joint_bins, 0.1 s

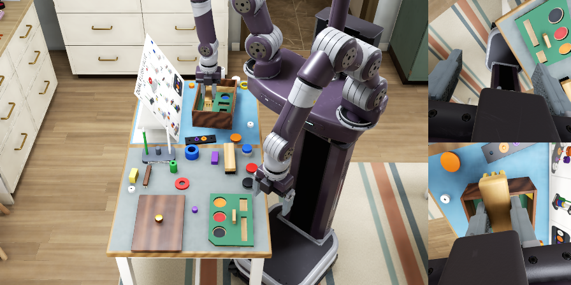R joints 74 23 36 129 -7 -8 -106, 123 -390 1027, 1 1 -100, 63 -78 0, 29. L joints -6 29 15 106 0 30 6, 436 150 1117, 0 0 -100, 0 -100 0, 94. Torso joints 902. Base. Camera 1167 599 2190, -52 -48 -70, -67 74 0

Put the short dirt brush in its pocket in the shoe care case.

149 134 121 130 134 127 105 63 128 127 131 126 128 128 128 255 128 128 128 128
